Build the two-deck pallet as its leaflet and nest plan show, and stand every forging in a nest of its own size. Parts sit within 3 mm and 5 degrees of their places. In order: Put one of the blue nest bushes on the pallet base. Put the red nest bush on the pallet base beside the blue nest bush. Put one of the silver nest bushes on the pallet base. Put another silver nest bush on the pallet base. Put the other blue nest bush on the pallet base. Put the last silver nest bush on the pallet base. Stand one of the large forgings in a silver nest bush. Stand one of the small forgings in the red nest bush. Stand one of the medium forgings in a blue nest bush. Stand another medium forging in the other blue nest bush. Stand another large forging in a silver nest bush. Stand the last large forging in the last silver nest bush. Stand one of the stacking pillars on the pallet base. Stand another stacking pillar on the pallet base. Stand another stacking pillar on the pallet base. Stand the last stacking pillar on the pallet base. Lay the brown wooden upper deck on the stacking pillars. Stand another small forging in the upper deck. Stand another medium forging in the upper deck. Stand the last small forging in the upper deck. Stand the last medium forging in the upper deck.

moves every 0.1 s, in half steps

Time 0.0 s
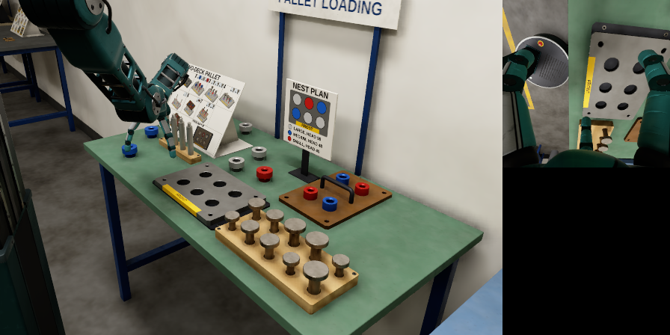C526 R428631549500600500597500526147t500416653i573542653m427542653e435579488

hold
B498500504
B493500514
B486500528
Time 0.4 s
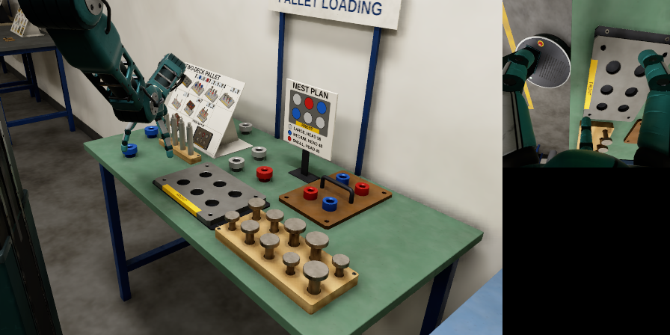C526 R424631549500600500596500528147t500416653i573542653m427542653e433579488

B479499543
R491498500 B474499555
B469498563
B466498570
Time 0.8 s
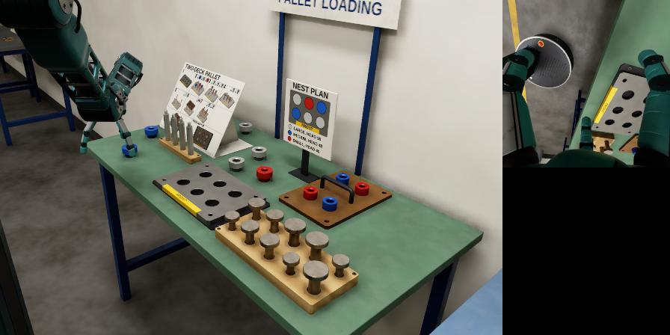C526 R391631546500600500590500544147t500416653i573542653m427542653e413578488

R499500498 B464498574
B463497574
R499498498 B464497573
R499498498 B467498567
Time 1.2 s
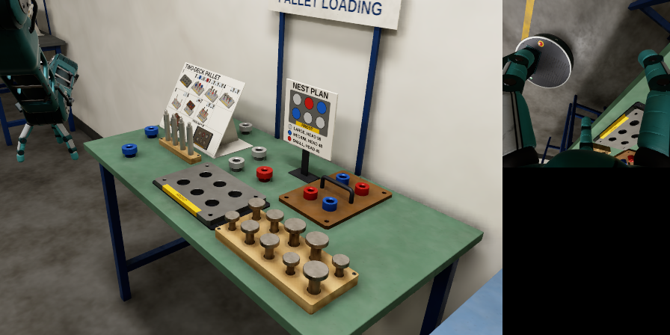C526 R350631534500600500578500563147t500416653i573542653m427542653e384578483

B470498559
B475499550
B481499539
R505500502 B488499525
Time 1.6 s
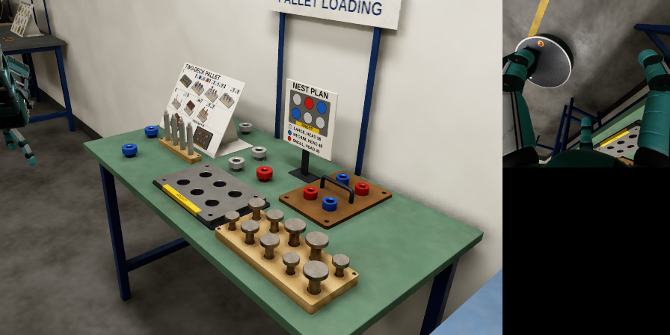C526 R326631522500600500568500573147t500416653i573542653m427542653e365578475

B494500512
R506500504 B503500508
B514500517
B525500533
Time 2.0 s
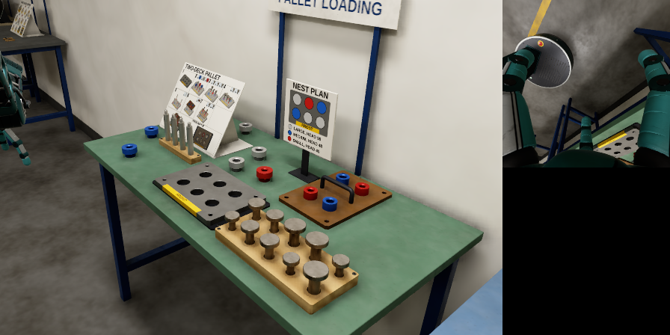C526 R324631522500600500565500576147t500416653i573542653m427542653e363578475

R502502504 B535501548
B542502560
B549503568
B553503573
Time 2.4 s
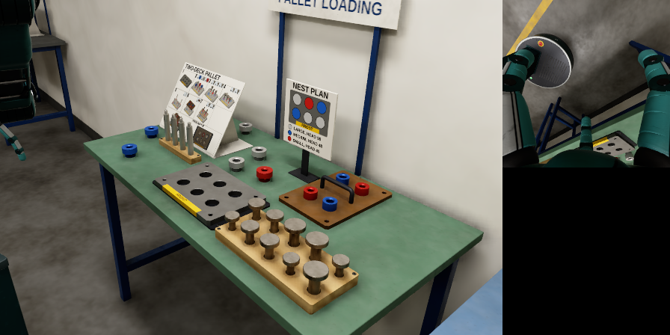C526 R315631526500600500551500586147t500416653i573542653m427542653e363578486

B555504576
B555504577
R497500499 B554504573
B549503566
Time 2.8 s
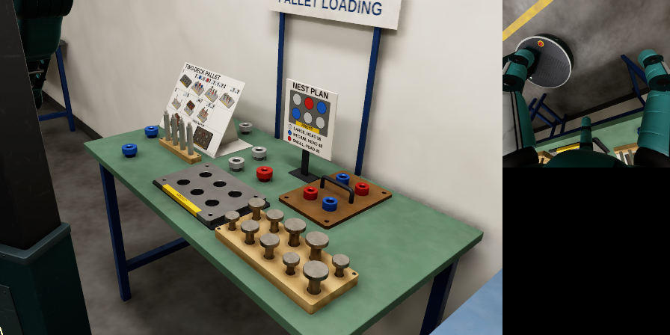C526 R304631530500600500530500595147t500416653i573542653m427542653e359578501

B543503557
R499500498 B535502546
B525501533
B514501519
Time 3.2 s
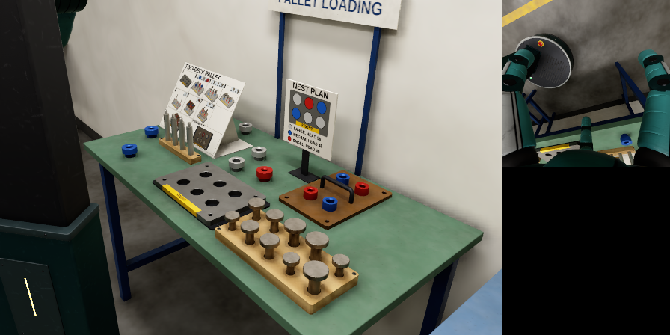C526 R297632531500600500518500598147t500416653i573542653m427542653e355578510

R503498497 B507501505
B513500492
B527500482
B541500474
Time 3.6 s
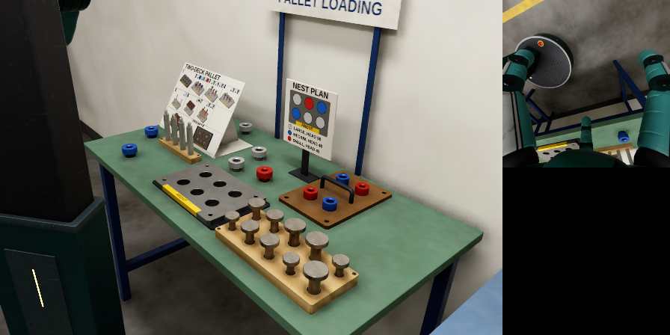C526 R300631539500600501520499598147t500416653i573542653m427542653e357579517

B551499467
B557498463
R503500507 B556498465
B549499471
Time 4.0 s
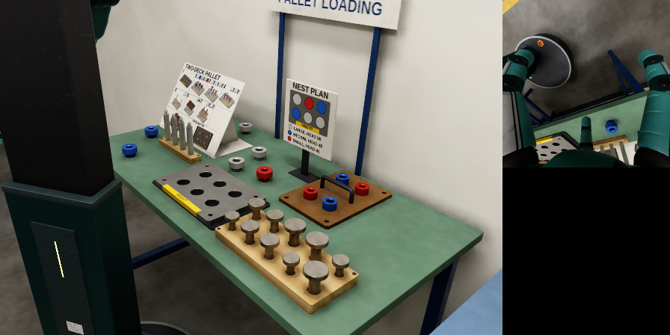C526 R315632575500600499531501595147t500416653i573542653m427542653e368578543

B537499477
B522500486
R496498491
hold
